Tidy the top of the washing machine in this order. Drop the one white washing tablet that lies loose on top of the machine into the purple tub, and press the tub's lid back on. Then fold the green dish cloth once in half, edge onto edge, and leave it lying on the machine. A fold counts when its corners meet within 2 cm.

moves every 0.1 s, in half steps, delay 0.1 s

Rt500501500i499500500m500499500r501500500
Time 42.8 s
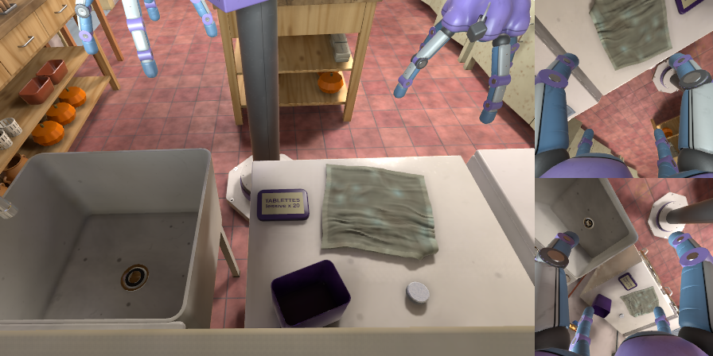C551 R446565388500600500598500520195t500390679i609500679m500609679r391500679 L591592382500600500402500480195t500610679i610500679m500390679r390500679

R500500498t500512500i488500500m500488500r512500500
R503500495
R505500495t500510500i489500500m500489500r511500500
Rt500506499i490500499m500490499r510500499
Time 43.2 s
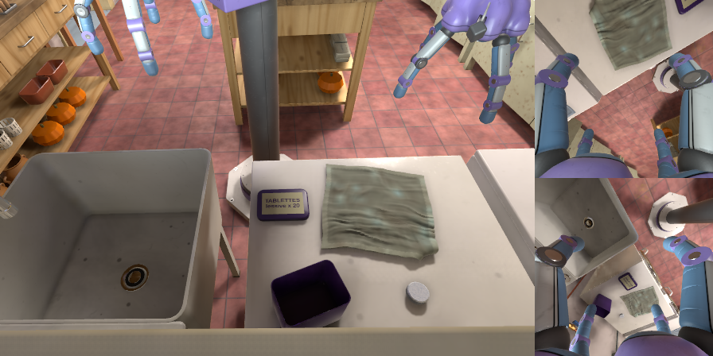C551 R446565387500600500598500520177t500401679i598500679m500598679r402500679 L591592382500600500402500480195t500610679i610500679m500390679r390500679

Rt500505500i489500500m500489500r511500500
Rt500505500i489500500m500489500r511500500
Rt500507500i488500500m500488500r512500500
Rt500508500i489500500m500489500r511500500
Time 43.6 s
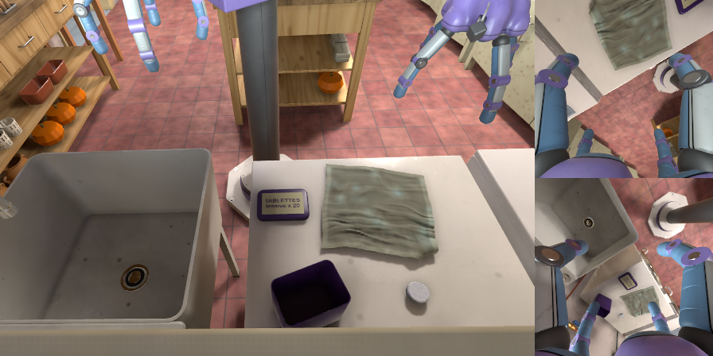C551 R447565387500600500598500520159t500408679i586500679m500586679r414500679 L591592382500600500402500480195t500610679i610500679m500390679r390500679

Rt500509500i489500500m500489500r511500500
Rt500509500i488500500m500488500r512500500
Rt500509500i488500500m500488500r512500500
Rt500509500i488500500m500488500r512500500
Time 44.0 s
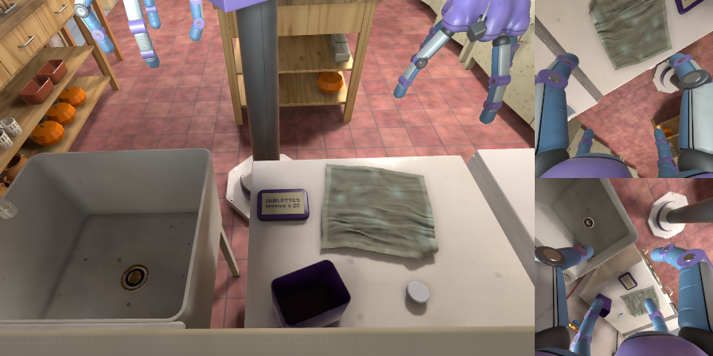C551 R447565387500600500598500520134t500419679i573500679m500573679r427500679 L591592382500600500402500480195t500610679i610500679m500390679r390500679

Rt500509500i488500500m500488500r512500500
Rt500509500i488500500m500488500r512500500
Rt500511500i495500500m500495500r505500500
Rt500512500i495500500m500495500r505500500
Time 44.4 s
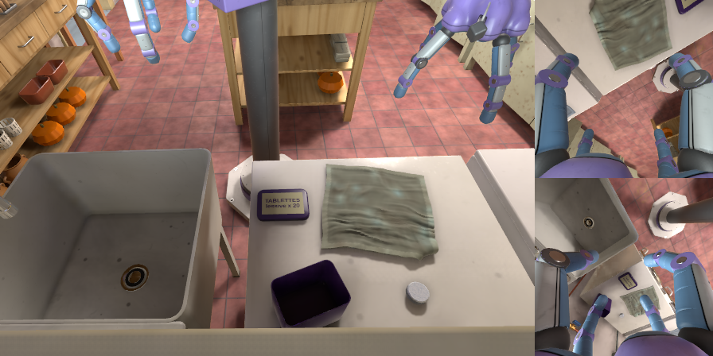C551 R447565387500600500598500520109t500430679i559500679m500559679r441500679 L591592382500600500402500480195t500610679i610500679m500390679r390500679

Rt500512500
Rt500504499i490500498m500490498r510500498
Rt500502500i499500500m500499500r501500500
R501500496500500498500t500503500
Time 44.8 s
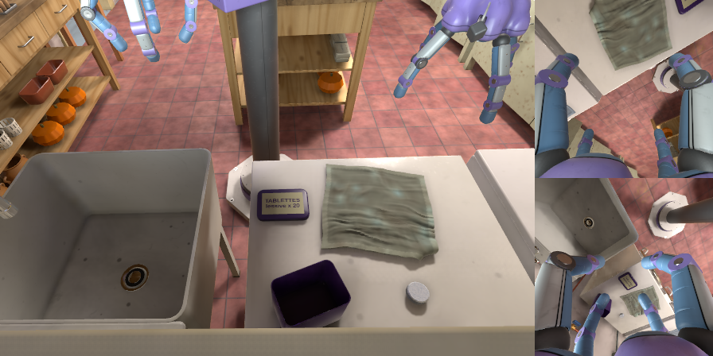C551 R447565387500600500598500520092t500441679i553500678m500553678r447500678 L591592382500600500402500480195t500610679i610500679m500390679r390500679

R507504487500500492500
R518510475500500484500
R527514461499500475500
R535518450499502469500
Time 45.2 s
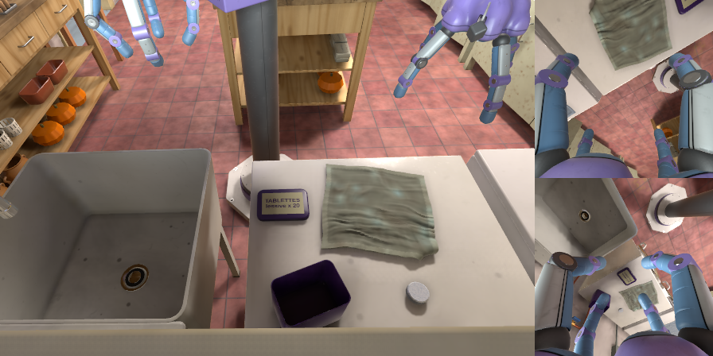C551 R449566383508600500598492520091t500445679i555500679m500555679r445500679 L591592382500600500402500480195t500610679i610500679m500390679r390500679

R539520445499502465500
R539520443498502463500
R539518443498504463500
R539518445498504463500
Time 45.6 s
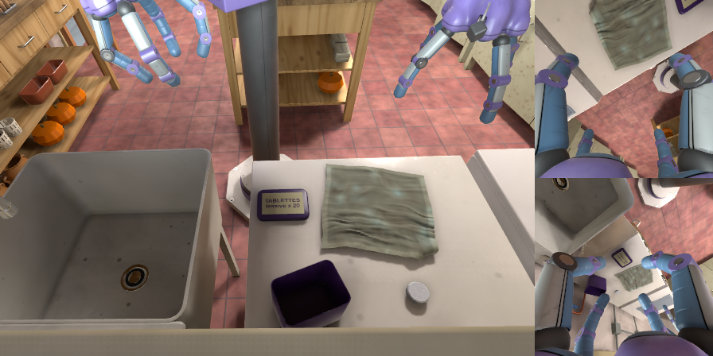C551 R458570372533594499593468519091t500445679i555500679m500555679r445500679 L591592382500600500402500480195t500610679i610500679m500390679r390500679

R538520447498506465500
R538520447498506465500
R538522447498506465500
R538522449498506465500
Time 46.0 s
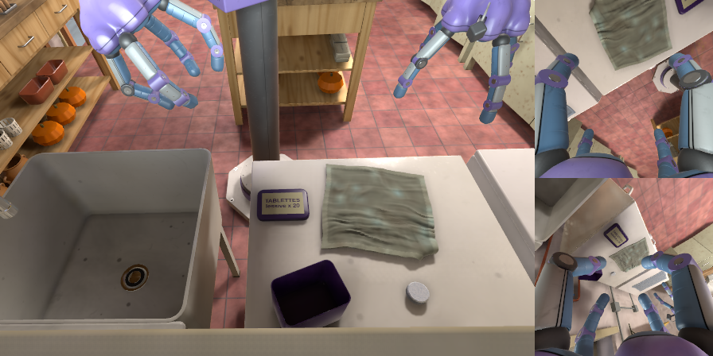C551 R466574361556583497582445516091t500445679i555500679m500555679r445500679 L591592382500600500402500480195t500610679i610500679m500390679r390500679

R538520449498506465500
R536520449498508465500
R537520451498508465500
R537520453498510465500
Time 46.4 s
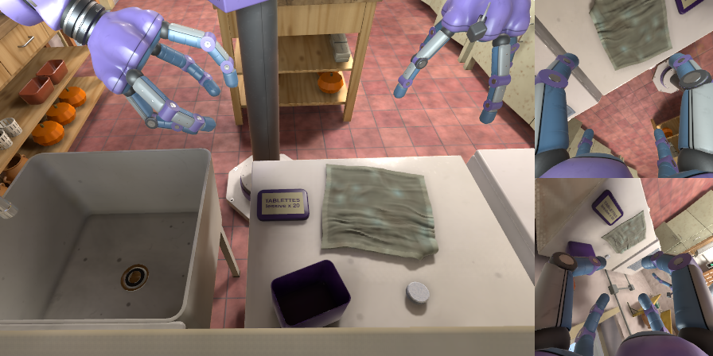C551 R475578350575566493566426513091t500445679i555500679m500555679r445500679 L591592382500600500402500480195t500610679i610500679m500390679r390500679

R537520455498510465500
R536522457498512465500
R536520457498512465500
R536520459497512467500
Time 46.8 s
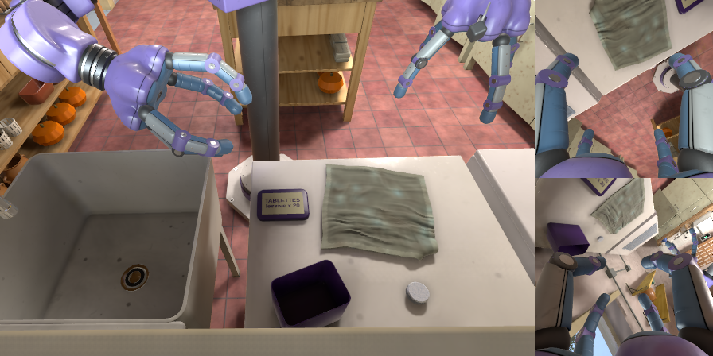C551 R483581341588545487546412510091t500445679i555500679m500555679r445500679 L591592382500600500402500480195t500610679i610500679m500390679r390500679

R537520461497514467500
R537520463499514465500
R537520463499516465500
R539518463499516467500
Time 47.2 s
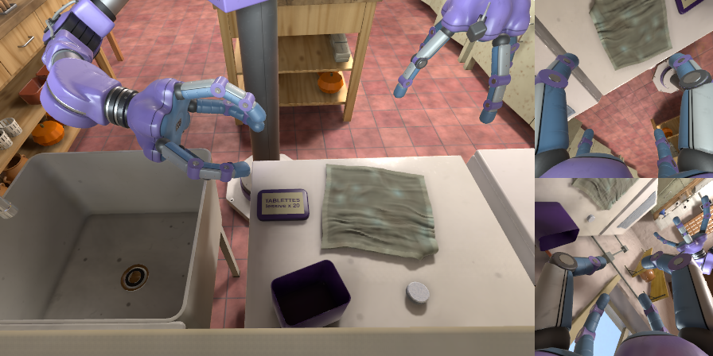C551 R491584333595522479524403508091t500445679i555500679m500555679r445500679 L591592382500600500402500480195t500610679i610500679m500390679r390500679

R540518468501518469500
R539518470501518469500
R541518470501518467500
R543518471503520468500
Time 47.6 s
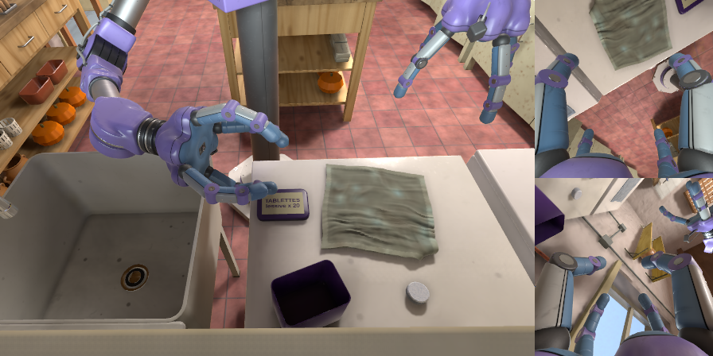C551 R499587325594500467502400506091t500445679i555500679m500555679r445500679 L591592382500600500402500480195t500610679i610500679m500390679r390500679

R543516471503520470500
R545512473504520470500
R549512474506522471500
R551512474508524473500
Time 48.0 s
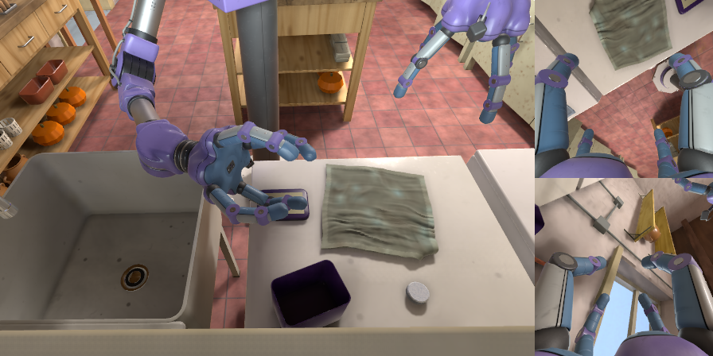C551 R508590319587481454481402504091t500445679i555500679m500555679r445500679 L591592382500600500402500480195t500610679i610500679m500390679r390500679

R553510475508524473500
R557510476512524474500
R560510476513524476500
R563508475515524477500
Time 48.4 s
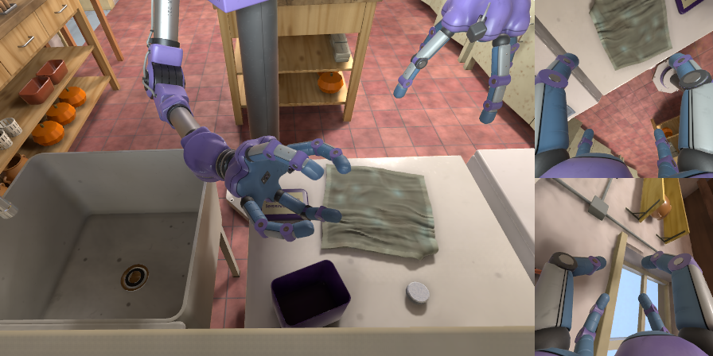C551 R519592313573470439463407502091t500445679i555500679m500555679r445500679 L591592382500600500402500480195t500610679i610500679m500390679r390500679

R565510475519524480500
R571510477522522482500
R572512479526522485500
R573514477529520488500
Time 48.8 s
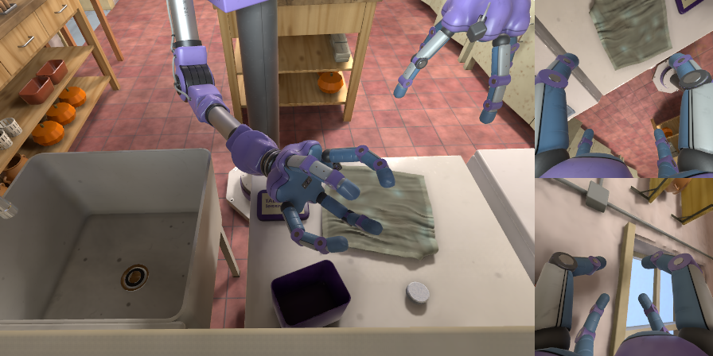C551 R533594307558470424451413497091t500445679i555500679m500555679r445500679 L591592382500600500402500480195t500610679i610500679m500390679r390500679

R572516479530518492500
R574518481534514495500
R574522488535510499500
R572524491536504502500
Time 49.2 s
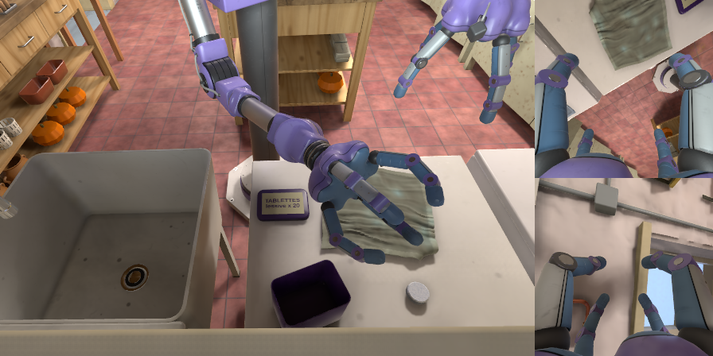C551 R547598303547486413445418484091t500445679i555500679m500555679r445500679 L591592382500600500402500480195t500610679i610500679m500390679r390500679

R565528494536502504500
R558532498538498506500
R549540503537496508500
R540544505535494510500
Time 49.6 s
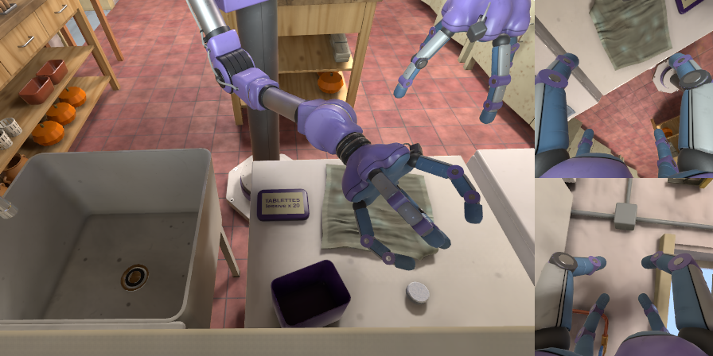C551 R561605302547510412447423463091t500445679i555500679m500555679r445500679 L592592382500600500402500480195t500610679i610500679m500390679r390500679

R531554507534494512500
R523558509534494512500
R512564513534492512500
R506566511532492511500
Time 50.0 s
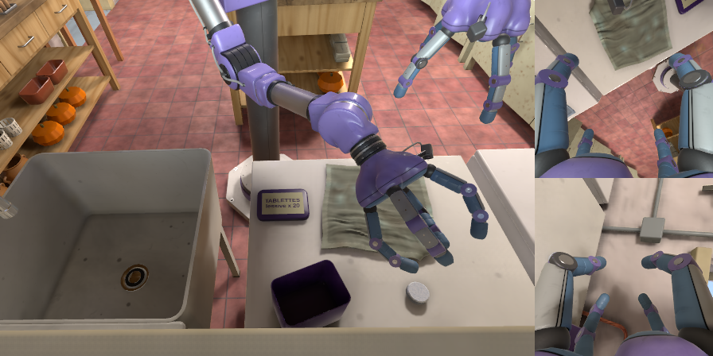C551 R567617304548534420455431443091t500445679i555500679m500555679r445500679 L591592382500600500402500480195t500610679i610500679m500390679r390500679

R511572498526492510500
R518572482519494508500
R526564465507498504500
R527550461500500500500
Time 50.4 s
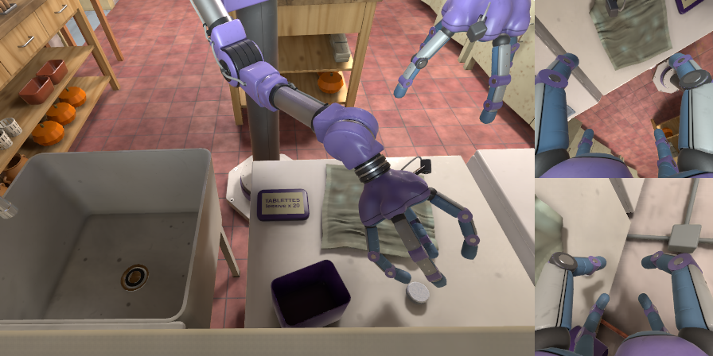C551 R570633303549550429462439431091t500445679i555500679m500555679r445500679 L591592382500600500402500480195t500610679i610500679m500390679r390500679

R521536472
R510526484500500500500
R504514493
hold
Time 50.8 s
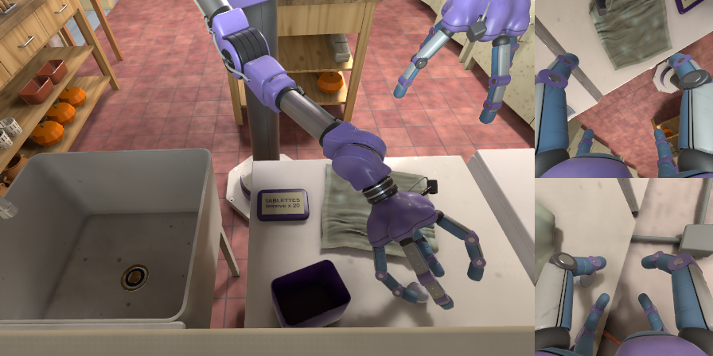C551 R573640297549550429462439431091t500445679i555500679m500555679r445500679 L591592382500600500402500480195t500610679i610500679m500390679r390500679

hold
hold
R500504500
R502510500502500500500
R502520500
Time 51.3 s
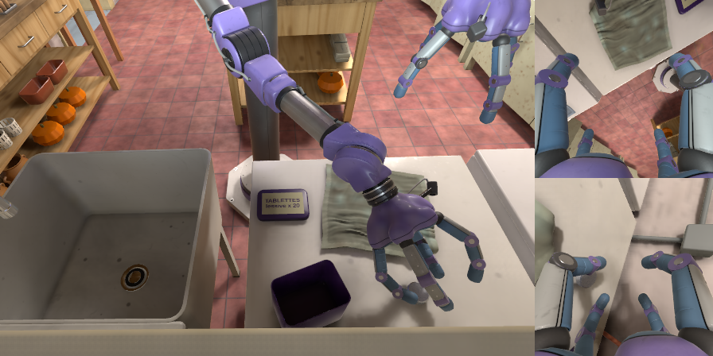C551 R574641297549550429462439431091t500445679i555500679m500555679r445500679 L591592382500600500402500480195t500610679i610500679m500390679r390500679

R500526498
R500530500
R500528500
R500524500
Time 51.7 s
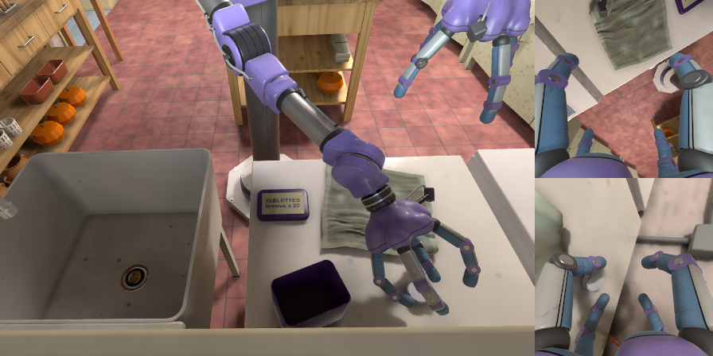C551 R574646297549550429462439430091t500445679i555500679m500555679r445500679 L591592382500600500402500480195t500610679i610500679m500390679r390500679

R500514500
R500508500
hold
hold
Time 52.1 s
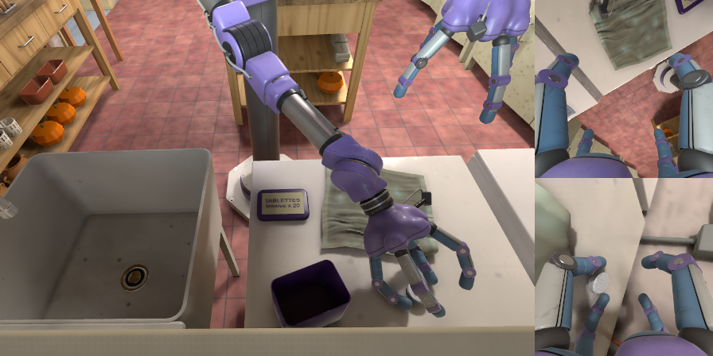C551 R574649297549550429462439431091t500445679i555500679m500555679r445500679 L591592382500600500402500480195t500610679i610500679m500390679r390500679

hold
R500500500
R500504500
R500506500
R500508500
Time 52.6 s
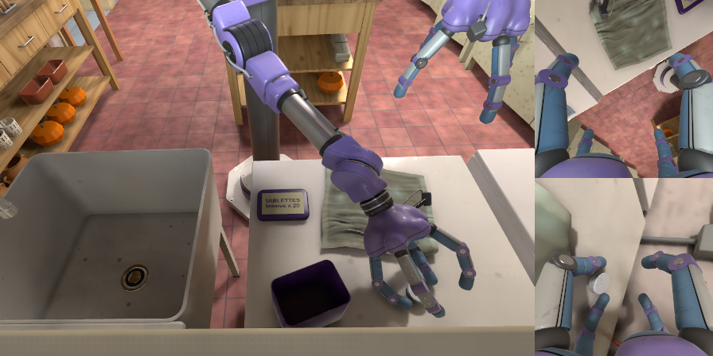C551 R574650297549550429462439430091t500445679i555500679m500555679r445500679 L591592382500600500402500480195t500610679i610500679m500390679r390500679

R500508500
R500510500
R500500500
Rt500499500
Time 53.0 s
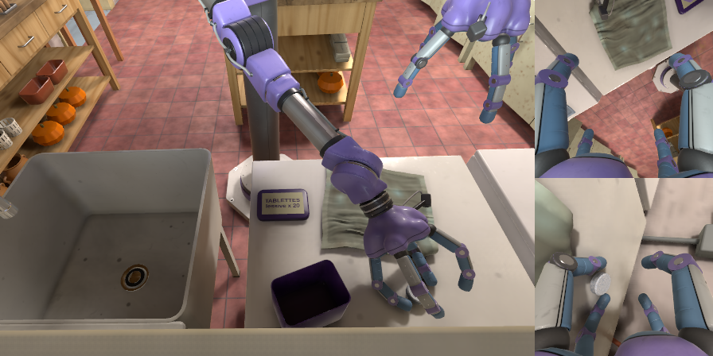C551 R574651297549550429462439431090t500445679i555500679m500555679r446501679 L591592382500600500402500480195t500610679i610500679m500390679r390500679

Rr498498500
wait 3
Rt500501500i498500500m500498500r500499500
R500504502t500502499i496500499m500496499r503500499
R498506502t500505499i491500498m500491498r508500498
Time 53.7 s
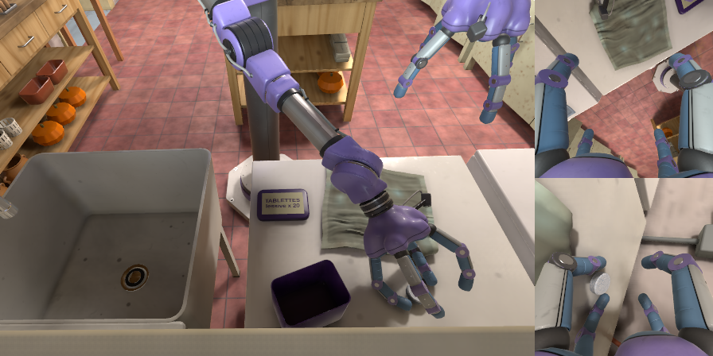C551 R574650297549550429462439431090t500445679i555500679m500555679r445500679 L591592382500600500402500480195t500610679i610500679m500390679r390500679

R498506502t500509498i487500497m500487497r513500497
R498504502t500510498i486500496m500486496r514499497
R500504502500500500500t500509498i488500497m500488497r512499497
Rt500505499i494500499m500494499r506500499
